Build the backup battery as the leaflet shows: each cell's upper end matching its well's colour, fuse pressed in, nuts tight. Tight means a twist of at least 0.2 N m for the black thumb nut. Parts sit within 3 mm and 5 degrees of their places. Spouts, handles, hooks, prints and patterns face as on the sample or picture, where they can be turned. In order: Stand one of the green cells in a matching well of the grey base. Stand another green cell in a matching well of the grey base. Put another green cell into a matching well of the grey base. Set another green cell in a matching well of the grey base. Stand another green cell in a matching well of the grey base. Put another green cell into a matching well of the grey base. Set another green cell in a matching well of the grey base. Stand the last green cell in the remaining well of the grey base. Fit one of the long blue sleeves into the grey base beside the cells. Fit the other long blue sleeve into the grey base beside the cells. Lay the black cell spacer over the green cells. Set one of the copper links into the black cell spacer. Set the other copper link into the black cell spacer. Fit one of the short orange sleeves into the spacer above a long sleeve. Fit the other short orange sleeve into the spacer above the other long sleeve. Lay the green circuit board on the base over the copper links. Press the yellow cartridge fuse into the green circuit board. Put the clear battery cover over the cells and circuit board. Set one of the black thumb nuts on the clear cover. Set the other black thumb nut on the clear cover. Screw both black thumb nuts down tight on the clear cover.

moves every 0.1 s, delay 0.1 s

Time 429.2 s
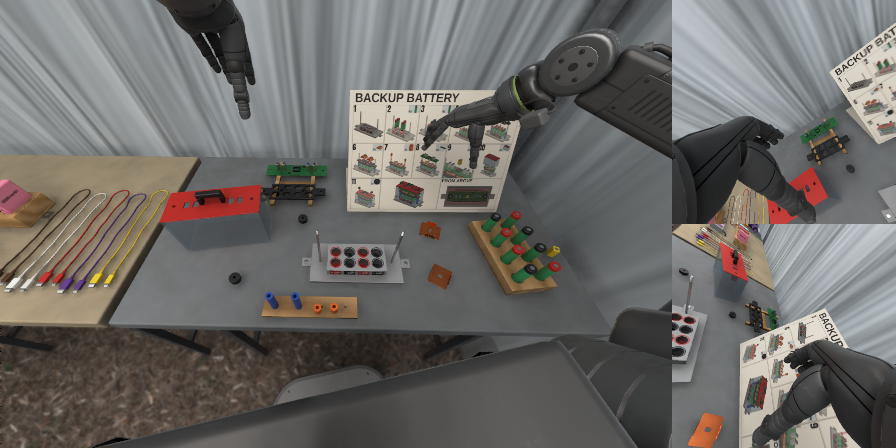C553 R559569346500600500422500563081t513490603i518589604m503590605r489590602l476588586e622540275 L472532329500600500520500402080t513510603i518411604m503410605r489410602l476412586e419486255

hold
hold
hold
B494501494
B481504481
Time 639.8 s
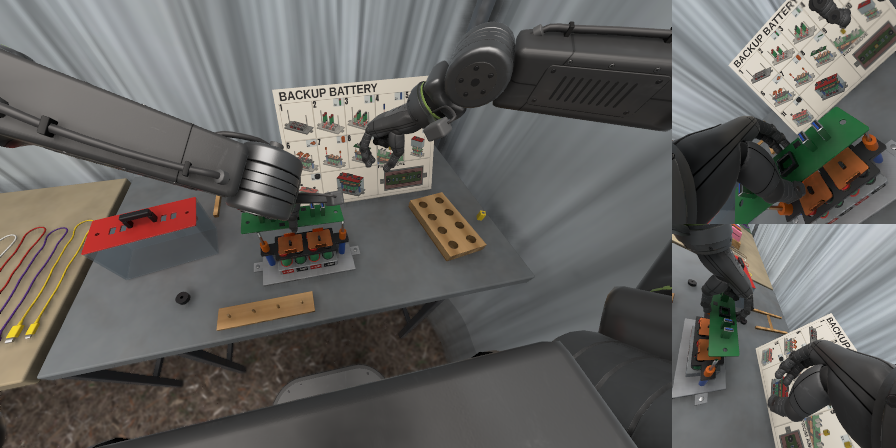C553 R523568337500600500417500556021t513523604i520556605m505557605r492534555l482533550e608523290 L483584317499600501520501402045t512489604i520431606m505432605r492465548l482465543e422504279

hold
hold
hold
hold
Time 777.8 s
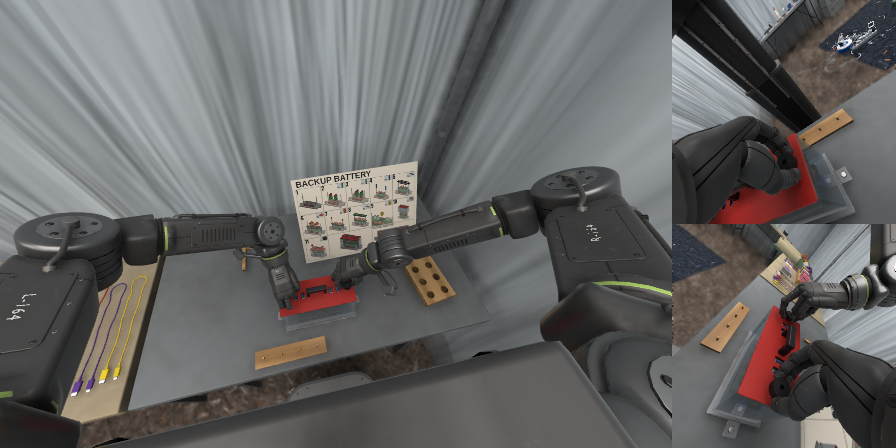C553 R510650310501600500400501509017t509523604i520553605m505553604r492536547l482535543e595565304 L468650301500600500464500593018t515475604i520445605m506444605r492465547l482465543e414567286

R502499496501558500500 L503498499500555500500
R502499497501563500500t510513497e498551472 L503498498500560500500e547485519
R501499497502552501500t509511497m501494498 L502498498500548501500
R500499497502532502500t507509498i498492498m501495498 L502498498500529501500
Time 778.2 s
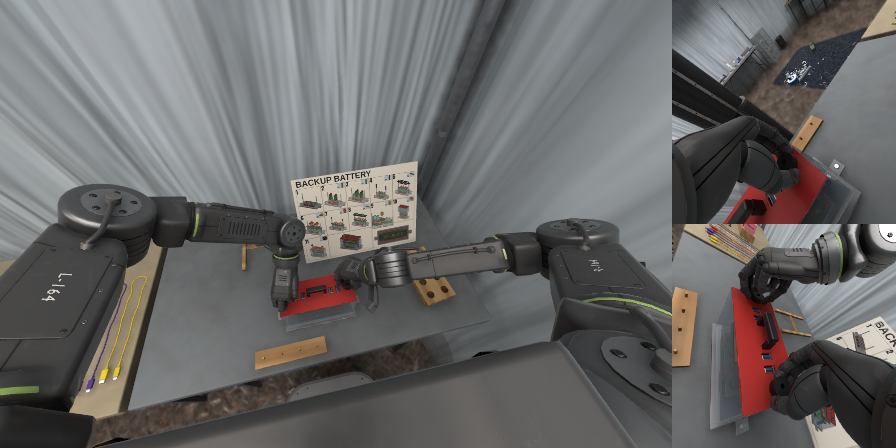C553 R510650310502600499421502562018t511524604i520555606m504554605r491536547l482535543e600581293 L468650301501600500519500598018t515475604i520445605m506444605r492464547l482465543e426561293

Rm500494498
Rt504509497i498490497m500494497 L502498498
R499499496500501500500
Rt503510497
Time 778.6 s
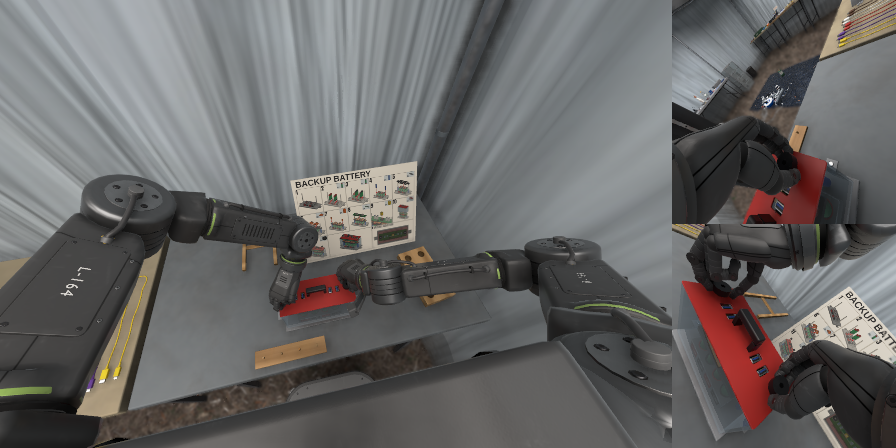C553 R510650311500600500441500581018t513524604i520555606m505553604r491536547l482535543e598587291 L468650302500600500542500591018t514475604i520445605m506444605r492464547l482465543e431560295

Rt503513496i499488496m500493497
R500499496500499500500t502509498i499492498m500495498 Lt496491497i499504499m499507497
R499499497500497500500t501502500i500498500m500499500 L501498497501498500500t499498500i500501500m500502500
R499499498500490500500t500499500i499501500m500501500 L500498496501491500500t500501500i500499500m500499500
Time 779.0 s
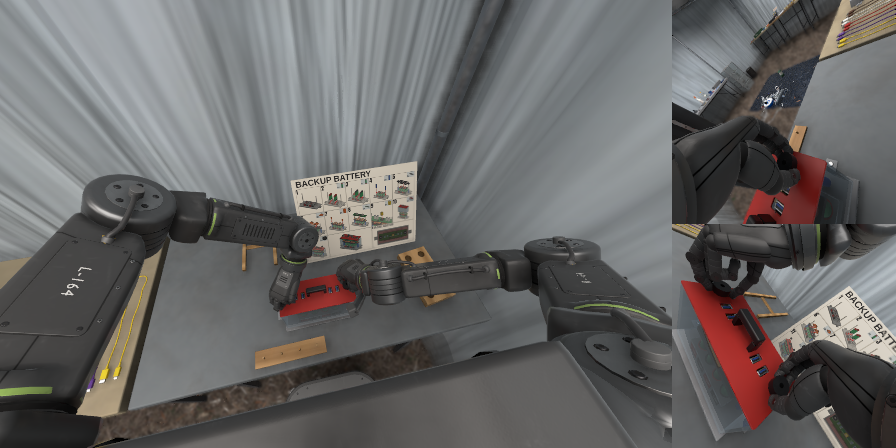C553 R510650311500600500441500581018t513524604i520555606m505553604r491536547l482535543e598587291 L468650302500600500543500591018t514475604i520445605m505444605r492464547l482465543e432560295

R499499498500472500500t501498500i500502500m500502500 L500499496501474500500t500501500i500499500m500499500
R499500498500454500500t501498500i500502500m500502500e507466517 L500499497500456500500t499501500i500498500m500498500e474506491
R499500497500441500500t500497500i500502500m500502500 L499500498500444500500t499501500i500497500m500497500
R499499498500441501500t500497500i500502500m500502500 L499500499500443499500t499501500i500498500e463504485
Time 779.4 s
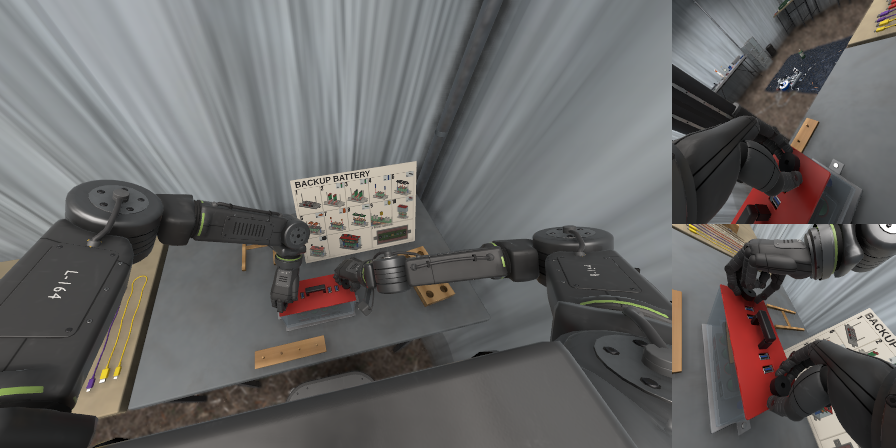C553 R510650311501600500417501556024t513522604i520558606m504557605r491536547l482535543e599582293 L468650302500600501511499599023t514478605i520443605m506442606r492464547l482465543e426561294

R499499500500452501500i500502500 L498499499500453499500t500501499i500500499
R499498501500465501500i500503500 L499499499500465499500i500501500m500499500
R500498501500473500500 L499499499500473500500
R501498500500476500500r500500501l500498502 L500499498500476500500
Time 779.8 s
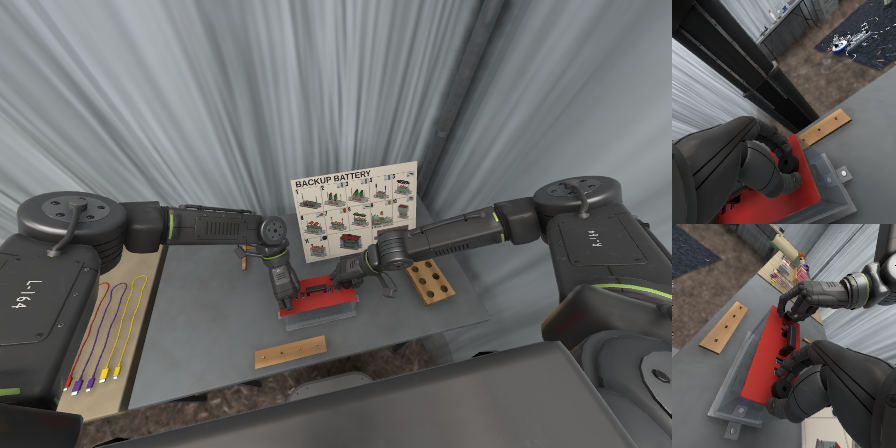C553 R510650310500600500400500505028t513519604i520561606m504558605r491536547l482535543e596566304 L469650302500600501460499592026t514479604i520442604m506440605r492464547l482465543e416561290

R502499502501477499500t500499500i500500499m501501500r500498505l500499504e465464524 L500499499500477500500t500501500r500500501l500500501e483499490
R501500504502470498500m501502500r500499504l500499503 L499499498500470499500t499502501i500499501r500501503l500502502
R500500501501458499500i500499500r500499506l500501503e498524497 L499500499500459499500l500501502e474496484
R499498497499447500500l501499504 L500500498500449499500i500498500r500502505l501502504
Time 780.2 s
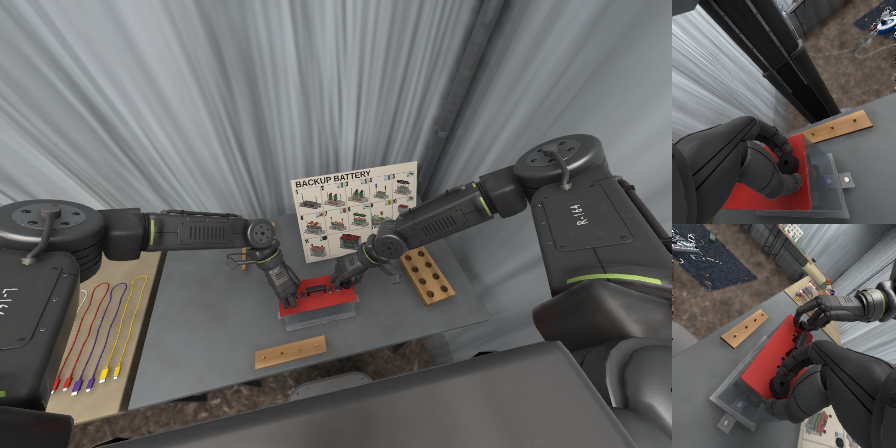C553 R510650312502600502403502474029t513519604i520561605m505560605r491535551l481533546e586555312 L468650302500600501434499575028t513481604i520442605m506440605r492465549l481466544e410561286

R500498495498439501500r500499503e479527504 L500499499500443500500r500501503l500500503e467496475
R499499496498440501500i501499500e468518509 L500499499500443499500r500500503e467499473
R498499498498445501500e463511511 L499499499501448499500r500500502l500500501e474498477
R499499498499451500500m500500501r500500501 L500500499501454499500l500500501
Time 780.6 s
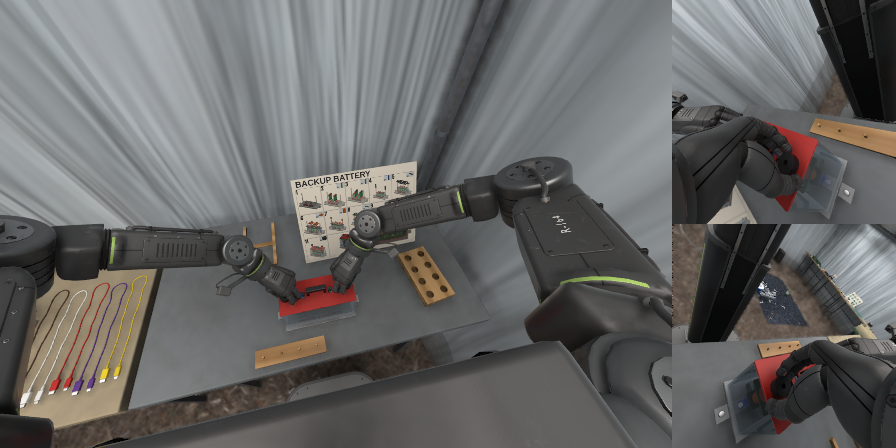C553 R510650311500600501440501420029t513519604i520560605m505560605r491534555l482532550e581564312 L468650302499600500402499521029t513482605i520440605m506440605r492466553l481466548e399560279

R500498499500459500500 L500499499501461499500r500501502l501501502e504472508
R501499499500468500500e473501507 L503499497500470498500
R501500500500476500500e475496507 L504499496499477498500
R500500499500480499500 L503499497499481498500
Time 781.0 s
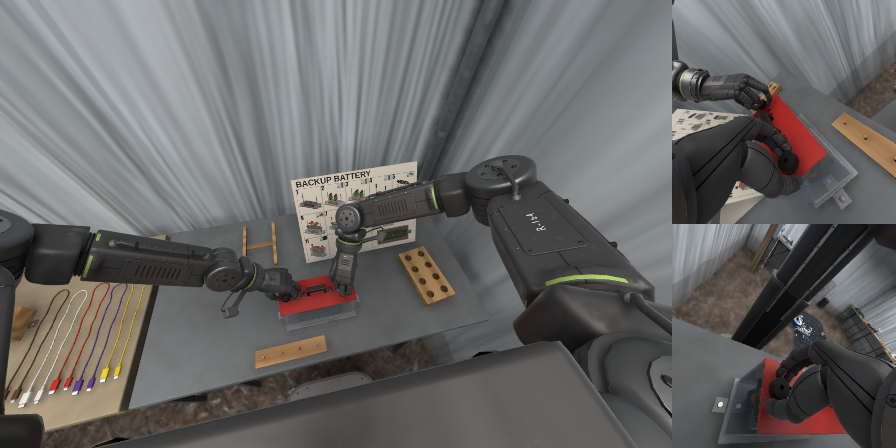C553 R510650311500600500481500402029t513519604i520560605m505560606r491534555l482532550e571565315 L468650302499600501402499479029t513482605i520440605m506440605r492467555l482467549e397554278

R499499498500481499500 L499499499500481500500
R500499498500481499500 L498499500501481500500
R501499499500481500500 L499499500501481500500
R501500499501472500500e477496503 L500500499501473500500r500500501
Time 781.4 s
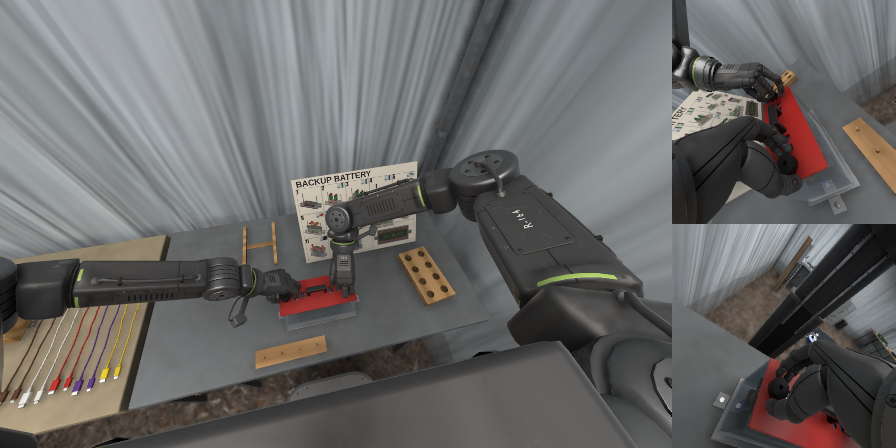C553 R510650311500600500503500400029t513519604i520560605m505560606r491534555l482532550e565564317 L469650302500600500409500458029t513482605i520440605m506440605r492467555l482467550e391564268

R500500499500458500500e460487505 L501500499500460500500
R500500499500445500500e450483505 L500500500501447500500
R500499499500439499500 L498499500501440500500
R500499499500449499500 L498499501502449500500e513539483
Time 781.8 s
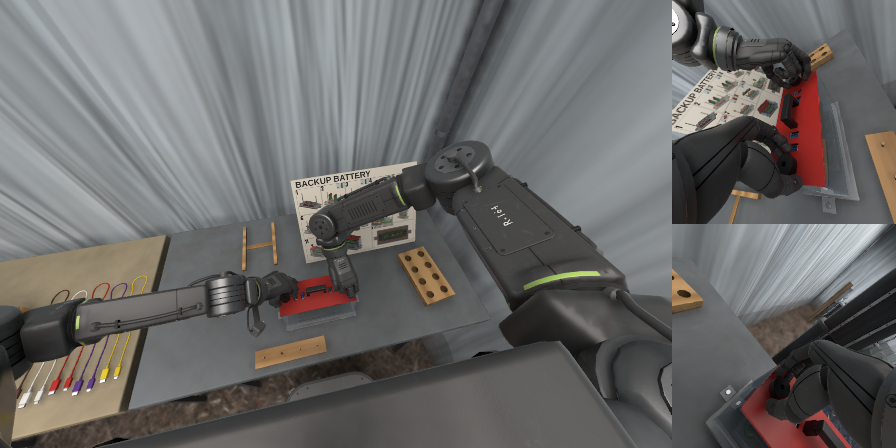C553 R510650311500600500550500413029t513519604i520560605m505560606r491534555l482532550e554561318 L469650301500600499437499423029t513482605i520440605m506440605r492467556l482467550e389578257

R501499500500469499500 L500499500502468500500
L502499500
hold
hold
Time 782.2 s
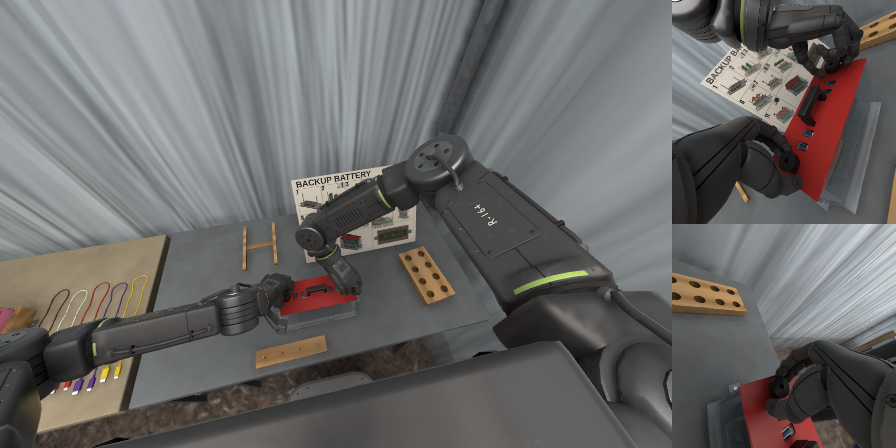C553 R510650311501600500577499437029t513519604i520560605m505560606r491534555l482532550e546559318 L468650302500600500469500405029t513482605i520440605m506440605r492467556l482467550e392588252

hold
R501499497500502501500t500502501i500496500m500496500 L502499499500502500500t500496500i500502500m500504500
R501499497500507501500t500504501i500495500m500494500 L502500500499507500500t500494500i500504500m500505500
R502499498500524500500t500505500i500495500e512501501 L503500500499524500500m500505500
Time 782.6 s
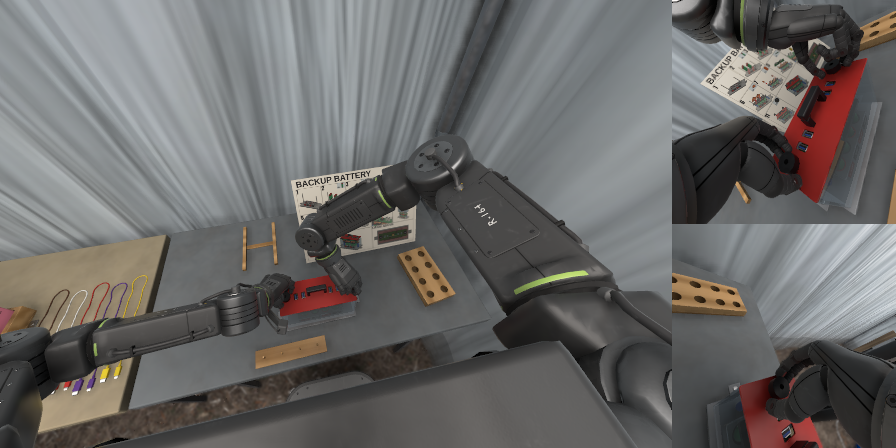C553 R510650311500600500577500436027t513519605i520558605m505558606r491534555l482532550e546559318 L469650302500600501468500405026t513480605i520441605m506442605r492467556l482467550e393588252

R502500499500543500500t500503499i499499500m500498499 L502500500499542500500t500499500i500504500m500503500
R502500499500556500500t500508498i499497499m500498498r500500499 L502500499500555500500t500495499i499500500m500502499e490455525
R502500500500561500500t502515496i499495498m500495497r500500497l500500498 L501500499500558499500t500488497i499503499m500505498r500500498l500500499
R502499500500553500500t502519494i499492497m500493497l501500498 L501499500500550499500t499482494i499506498m500508497l500500498
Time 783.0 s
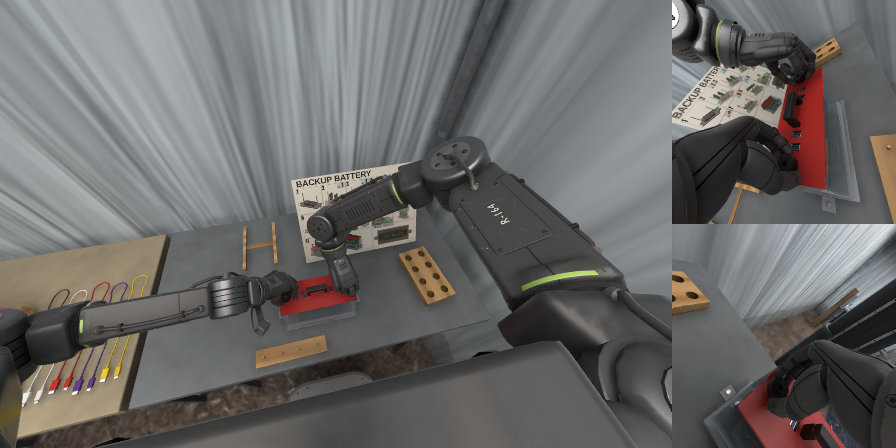C553 R510650311500600500540500408021t511521604i520555605m505554604r491534555l482532550e553560318 L470650302499600499428499430020t515477605i520444605m505444605r492467556l482467550e390580256

R503499499500543500500t504518495i499493498e532503497 L500499501500539499500r500500497l501500498
R502499499500534500500t506517495i499493498r500500498l501501498 L500498501500532499500t498483495i499505499m499509497l501500498
R502499498499530500500r500500498 L499498502501528500500t496484495r500500498l501500498e526453542
R503499498500533501500t507517495r500500498l500500498 L499499503501530501500t495484495m500508497r500500498l500500498e515486520
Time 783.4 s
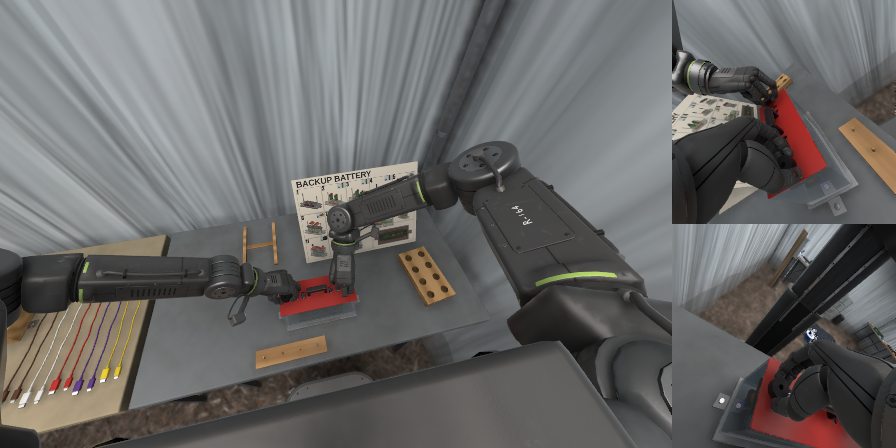C553 R510650311501600500491500400017t509523604i520554605m506552604r491534552l483533547e564561317 L470650301500600499404500470015t517475604i519448604m505446605r492467553l483467547e393563270

R503499498500542501500m499494498r500500498l500500498e534496493 L500499503501539501500t494485495r500500498l500500498
R503499498500552500500e542500489 L501498501500549500500t491486495i500507498r500500498l500500498
R502499499499559500500t509518495r500501498l500501498 L501498501499557498500t489486495r500500498
R503499498499561500500e545498484 L501498501499559498500t488487495r500500498l500499499
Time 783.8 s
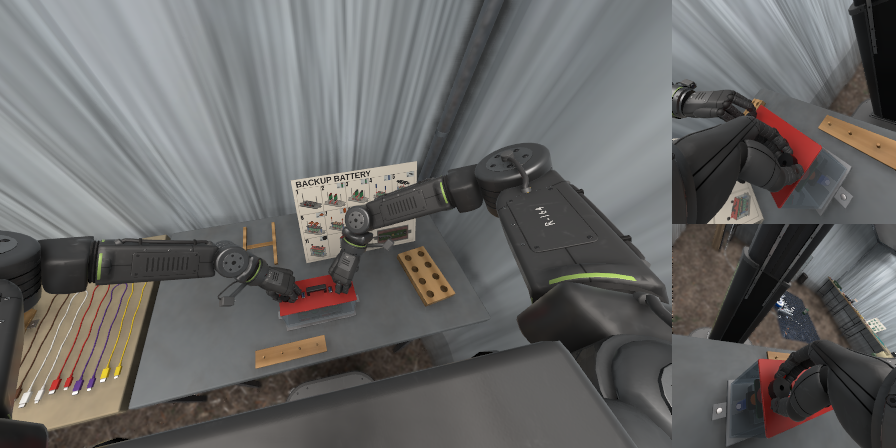C553 R510650311501600501445501416017t508523604i520553605m505552604r492534550l482533545e574560316 L469650302498600500401498515015t520473604i520446605m505446605r492467550l483467545e396562275

R503499498500557501500e537498485 L502498501500555498500
R502499497500552501500t508517495i499492498r500501498l500501499 L502498500500550499500
R502500498500545501500e501473503 L502498500500544499500t487487495r499499499l500499499
R501499495499535502500 L502498500500535500500e527500519
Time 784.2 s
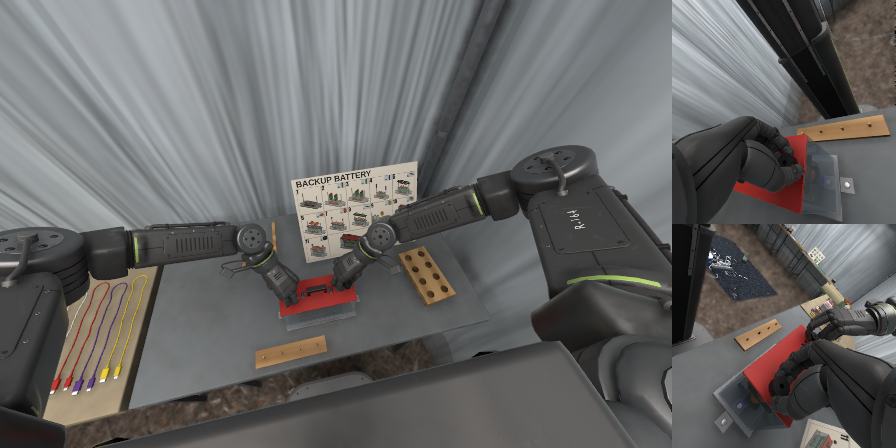C553 R510650311502600501406502466017t510524604i520555605m505553604r492535548l482534543e586559311 L469650302500600500428500569014t520473604i520446605m504446605r492467549l482466544e404567280

R500498493498526502500 L503498501500528500500t487488495i499506498m501507497
R500498493498522502500t506515495i498489497r500501499 L503498500500523500500i499505498r500499499l500499499e521495515
R501499495499521501500 L503498500500521501500t487489496m501507498
R502499496501521500500t510516495i499493498 L503498499500521500500t486488496i498507498r500499499
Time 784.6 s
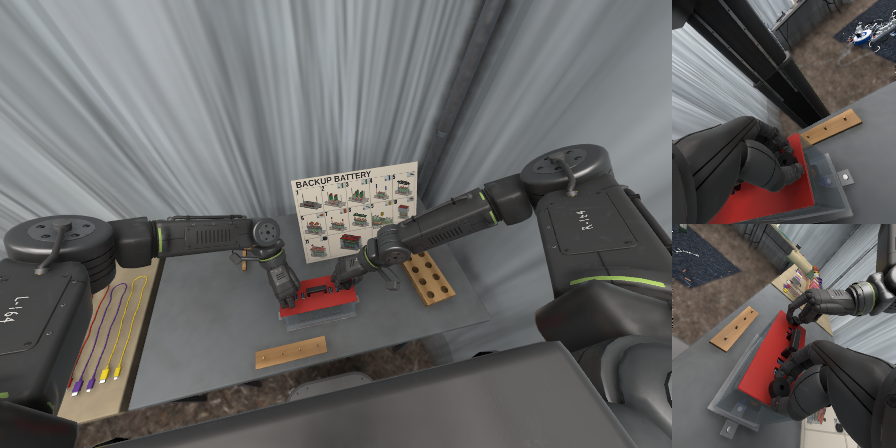C553 R510650310501600499400500497017t508523604i519553605m505552604r492536547l482535543e589557309 L469650301500600500453501588014t521472604i521445605m504445605r492466548l482465543e411567284

R502499496501522500500 L502498499501522500500t485488495i498508498m501508497r500499500
R501499495501533500500t510515496m500494498 L502498499501533500500e529489517
R501500495500547500500 L502499499501546500500i499507498m501509496r500499500e542484523
R502499496501559500500i499493498 L504498500500556500500t486489496
